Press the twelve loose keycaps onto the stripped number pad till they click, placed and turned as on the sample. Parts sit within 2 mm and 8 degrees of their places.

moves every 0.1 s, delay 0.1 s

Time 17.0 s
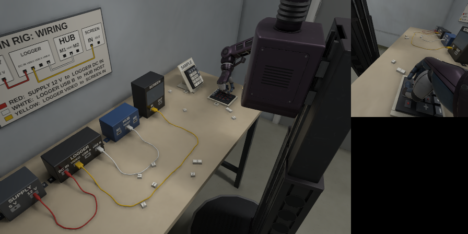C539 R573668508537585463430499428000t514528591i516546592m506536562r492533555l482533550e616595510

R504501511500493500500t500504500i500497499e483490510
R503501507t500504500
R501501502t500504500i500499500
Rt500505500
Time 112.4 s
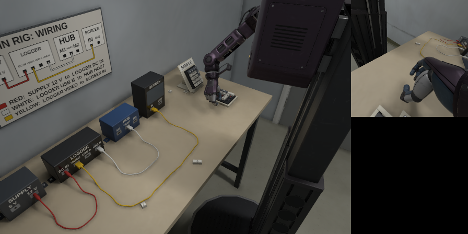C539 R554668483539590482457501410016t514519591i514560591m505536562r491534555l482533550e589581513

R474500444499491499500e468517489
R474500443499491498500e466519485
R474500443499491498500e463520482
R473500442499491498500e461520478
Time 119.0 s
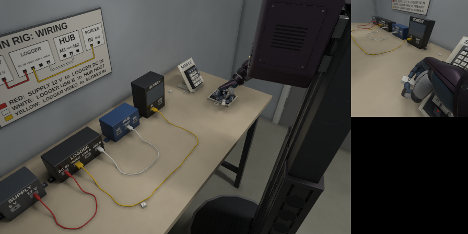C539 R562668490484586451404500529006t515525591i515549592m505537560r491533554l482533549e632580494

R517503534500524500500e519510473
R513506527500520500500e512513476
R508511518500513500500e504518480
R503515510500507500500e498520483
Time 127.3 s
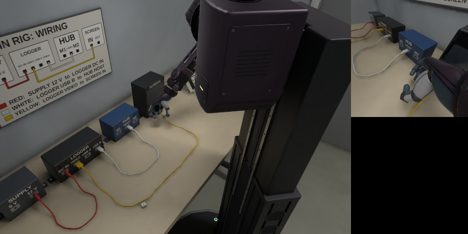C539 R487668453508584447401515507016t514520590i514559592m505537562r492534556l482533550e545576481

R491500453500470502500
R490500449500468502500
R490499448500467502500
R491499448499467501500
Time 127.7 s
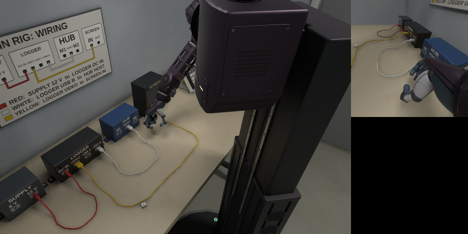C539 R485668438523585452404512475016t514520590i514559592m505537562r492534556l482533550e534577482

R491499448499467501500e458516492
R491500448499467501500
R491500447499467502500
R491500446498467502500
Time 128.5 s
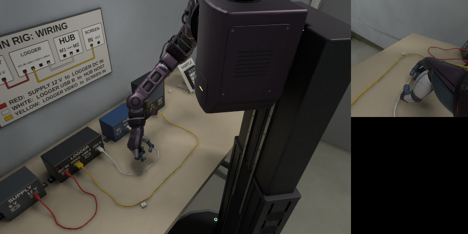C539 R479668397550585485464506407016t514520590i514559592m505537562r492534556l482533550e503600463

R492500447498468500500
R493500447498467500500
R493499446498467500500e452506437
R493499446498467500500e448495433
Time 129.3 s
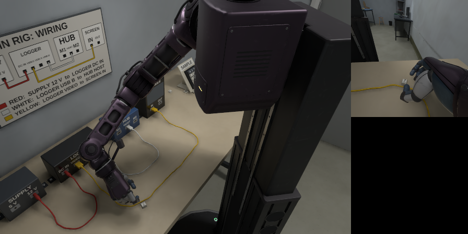C539 R474670362547585522542500409016t514520590i514559592m505537562r492534556l482533550e474603421

R507513496e499500484
R510518504e503503496
R513523507
R513522507
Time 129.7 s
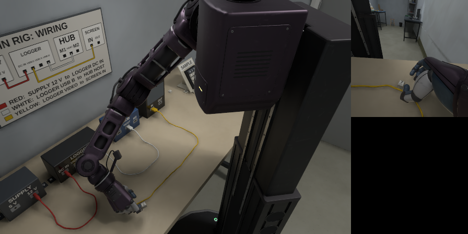C539 R476675358545585527551500414016t514520590i514559592m505537562r492534556l482533550e472603411

R510517505
R505509502
R503504500
hold
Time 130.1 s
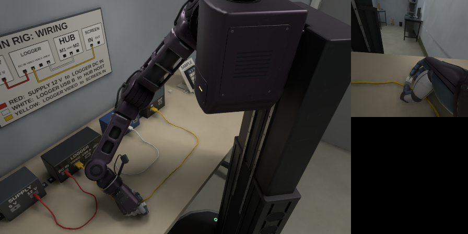C539 R480682361545585527551500414016t514520590i514559592m505537562r492534556l482533550e475605410

hold
hold
R500499499500499500500
R500499498500498500500
R500499498500498500500
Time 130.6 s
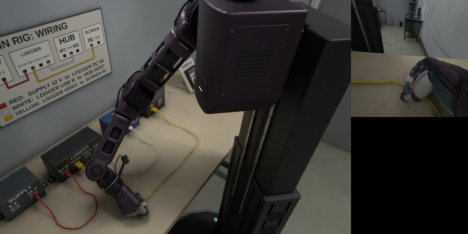C539 R480682361545585527552500414016t514520590i514559592m505537562r492534556l482533550e475605410

R500500498500498500500
hold
R500500499500499500500
hold
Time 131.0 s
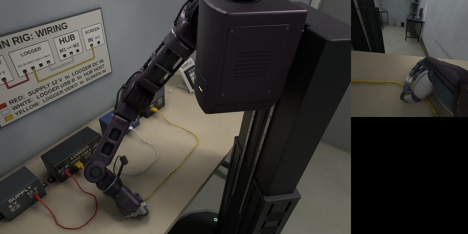C539 R479682360544585528554500416016t514520590i514559592m505537562r492534556l482533550e475605409

Rt500503500i500495500
R501499499
Rt500503500i500495500
Rt501503500i501495500
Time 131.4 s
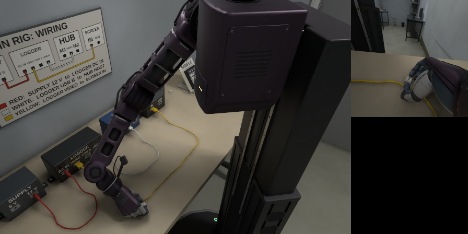C539 R479682360544585528554500416012t514522590i514555592m505537562r492534556l482533550e475605409

Ri501495500
Rt500503500i501495500
Rt500503500i501495500
Ri500495500
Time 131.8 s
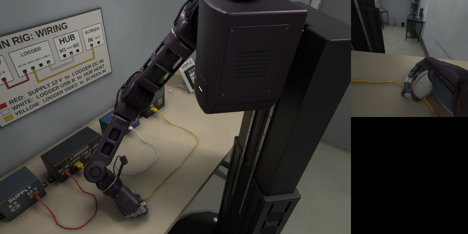C539 R479681360544585528554500416006t515525591i515550592m505537562r492534556l482533550e475605409

Rt500499500i500499499r500500499l500500499
Rt500500499i500499498m500500499r500500498
hold
Rt500502499i500498499l500500499
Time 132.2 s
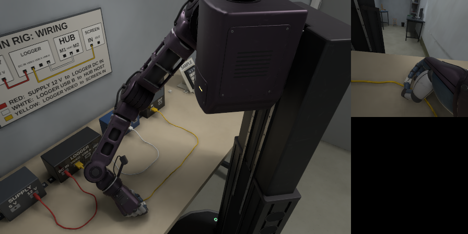C539 R479681360544585528554500416006t515524591i515549592m505537562r492534555l482533549e475605409

Rm500500499r500500499
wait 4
R501501500
hold
hold
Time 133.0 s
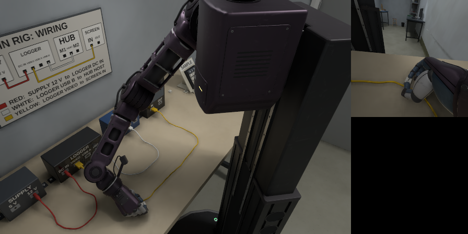C539 R479681360544585528554500416006t515525591i515550592m505537561r492534554l482533549e475605409

R501493500
R501484500
R501474499
R501470499e486486520
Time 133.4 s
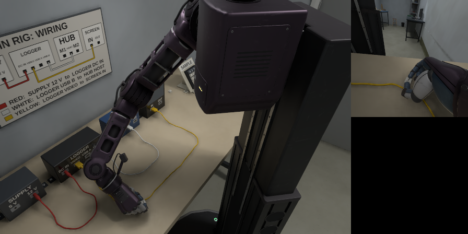C539 R480676360544585528554500416006t515525591i515550592m505537561r492534554l482533549e473604413

R500473499e484484516
R501480500e488487511
R501489499
R501495500
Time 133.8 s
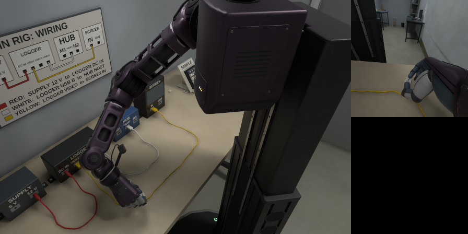C539 R480668360544585528554500416006t515525591i515550592m505537561r492534554l482533549e469599418

hold
hold
hold
B496498496
B485494483
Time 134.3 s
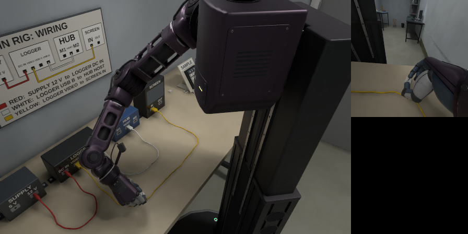C539 R480668361544585528554500416006t515525591i515550592m505537561r492534554l482533549e469599419

B471489465
B458485450
B450482441
B449482440
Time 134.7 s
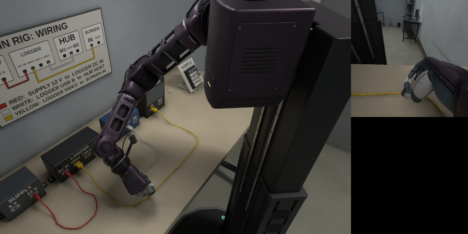C539 R491668375547585523544500410006t515525591i515550592m505537561r492534554l482533549e491599437

B455484447
B466487459
B481493477
hold
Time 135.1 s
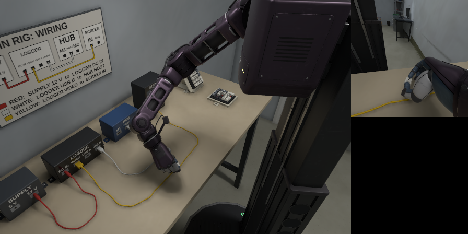C539 R508667391549586516531500405006t515525591i515550592m505537561r492534554l482533549e511599449

hold
hold
hold
hold
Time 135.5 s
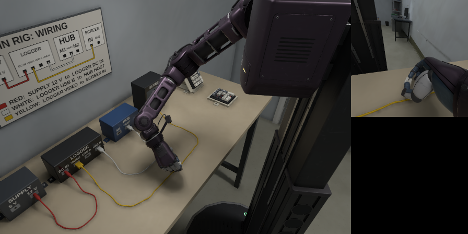C539 R508668391550585516530500405006t515525591i515550592m505537561r492534554l482533549e513599450

hold
hold
hold
R504500509500506500500
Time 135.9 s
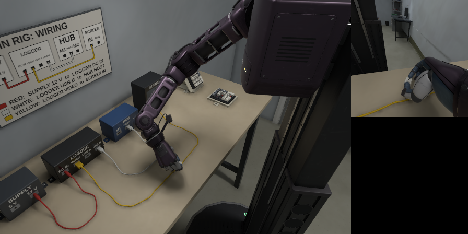C539 R509668392550585516530500405006t515525591i515550592m505537561r492534554l482533549e513599450

R509500521500513500500
R514500534500520500500
R517500540500524500500
R518500544500526500500
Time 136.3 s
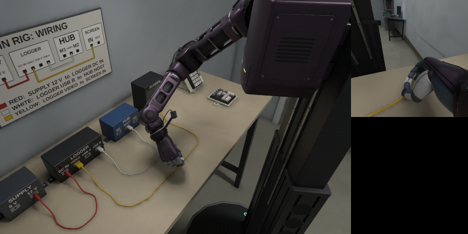C539 R512668398551585509516500401006t515525591i515550592m505537561r492534554l482533549e519599461

R519500545500527500500
R519500545500527500500e545483548
R519500544500527500500e545481542
R519500544500526500500e545479537
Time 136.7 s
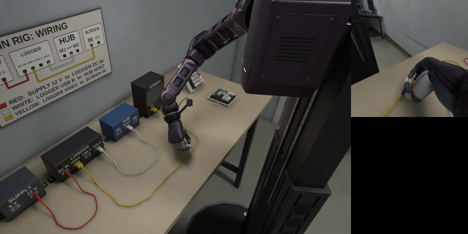C539 R519668417550585488476500403006t515525591i515550592m505537561r492534554l482533549e540592486

R519500545500527500500
R519500544500527500500
R519500545500527500500
R518500544500526500500
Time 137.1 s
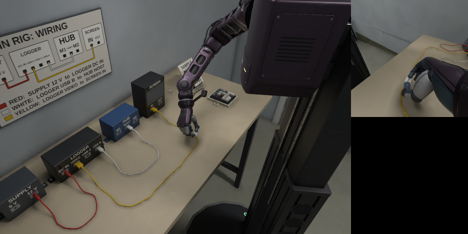C539 R526668434543585471443500418006t515525591i515550592m505537561r492534554l482533549e558584497

R518500543500525500500
R517500540500524500500
R516501538500523500500
R515501535500522500500e534490501
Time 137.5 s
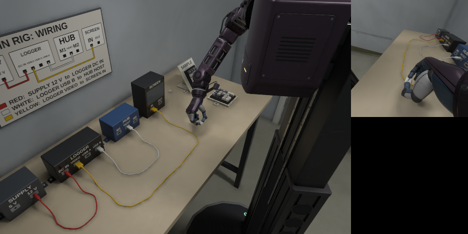C539 R532668449533585459422500437006t515525590i515549592m505537561r492534554l482533549e568578501

R514500532500520500500e532492499
R513500528500517500500e529495497
R511500524500515500500e525497496
R511500524500516500500e527499494
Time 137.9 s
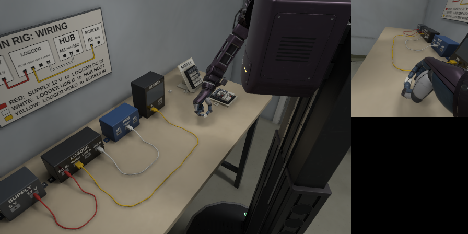C539 R537668462520585452408500461006t515525590i515549592m505537560r492534554l482533549e580574501

R512500528500518500500e530500491
R515501534500521500500e533502488
R517501538500524500500e536504484
R518500542500526500500e537505481
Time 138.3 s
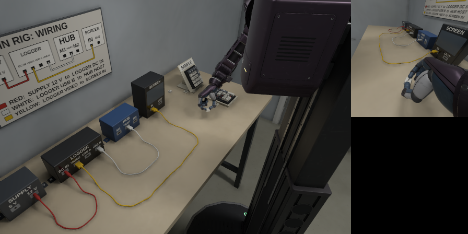C539 R542668475507585448401500487006t515525591i515550592m505537560r492534554l482533549e595574496

R519500544500527500500e534507479
R519500543501527500500e530509478
R518500542501527500500e526511478
R518500542500527500500e522513477
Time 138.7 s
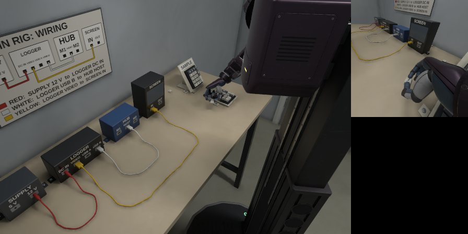C539 R548668490490585449402500518006t515525591i515550592m505537561r492534554l482533549e604576490

R517501541500526500500e517515478
R514504535500523500500e510516481
R511507528500518500500e504518485
R506512518500512500500e497520488
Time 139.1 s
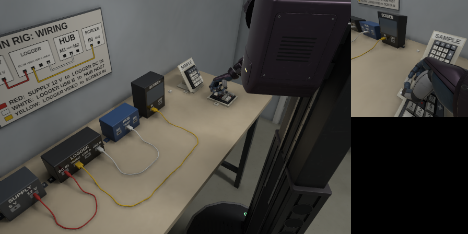C539 R555668506474585455413500550006t515525590i515550592m505537560r492534554l482533549e612580482

R502514509500507500500e494521490
R499511503e494514493
R499505500
hold
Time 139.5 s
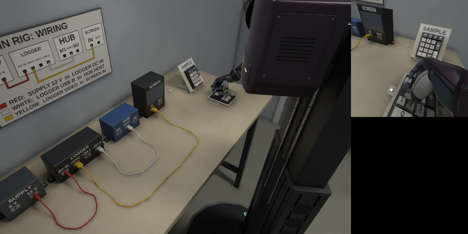C539 R557673511469585458420500560006t515525590i515550592m505537561r492534554l482533549e610588478

hold
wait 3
R498499500
hold
R498499499
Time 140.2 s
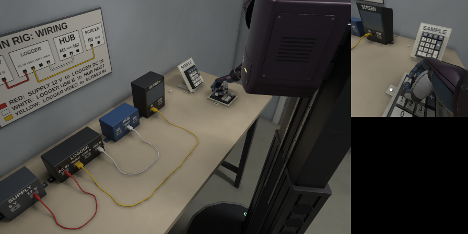C539 R557673512469585458420500560006t515525590i515550592m505537560r492534554l482533549e610588478

hold
hold
hold
R499501500501498500500
R499502501500496500500
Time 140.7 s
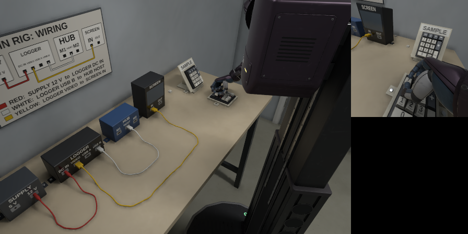C539 R557673511469585458419500559006t515525590i515550592m505537560r492534554l482533549e610588478

R499503501500496500500e492507500
R500504500500497499500e493508498
hold
R499501499
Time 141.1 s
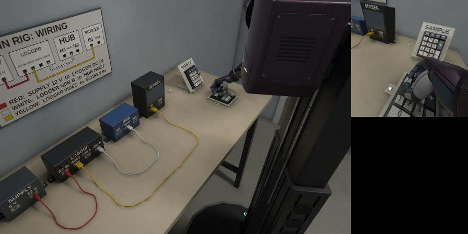C539 R557674512471585457417500556006t515525591i515550592m505537561r492534554l482533549e608590478

Rt499500500i500499500
Rt500499500i500501500
Rt500497500i500504500
Rt500494501i499506500
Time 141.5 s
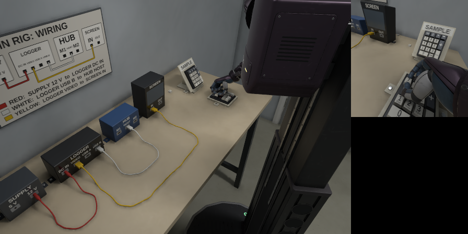C539 R557674512471585457417500555007t515524591i515550591m505537561r492534554l482533549e608590478

Rt499493501i498511500m500500501r500500501l500500501
Rt499497500i498511500
Ri499510500r500500501
R499499499t500502499m500500501r500500501
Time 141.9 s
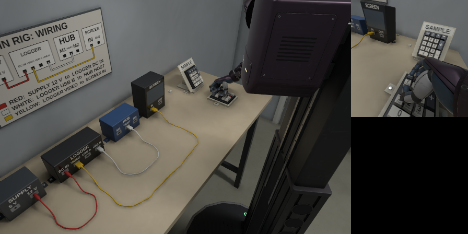C539 R557674512471585457417500556018t514518591i514561591m505537561r492534555l482533549e608590478

R501495498499500499500i499504501
R502491497498500497500i499502501
R504492495497500495500i500497501e507489503
R506495493496500493500i501495500e506491503
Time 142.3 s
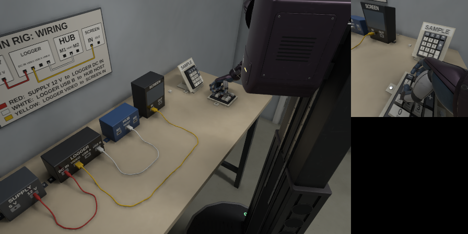C539 R557672511473585455417503555018t514520590i513564591m505537562r492534555l482533550e609588479

R507498493495500493500
R506499494496500494500
R503500496497500496500i500499500
hold
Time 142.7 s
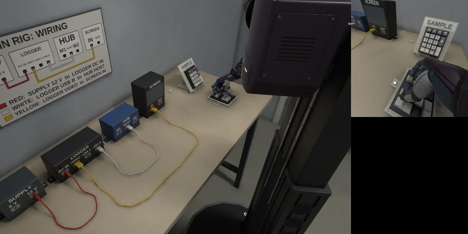C539 R561672509481585450418514555016t514520590i514559591m505537562r492534555l482533550e611584480

R499499499
hold
hold
R499502499
R499505499501500501500e498510494
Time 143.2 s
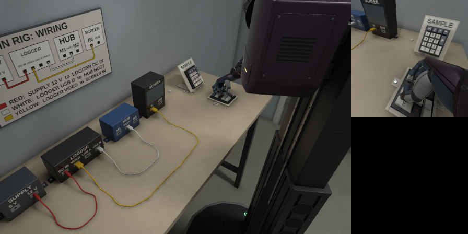C539 R561672509481584450418514555015t514520590i514559592m505537562r492534555l482533550e611584481

R499505499e498512492
R500504499e498510494
Re498505497
hold
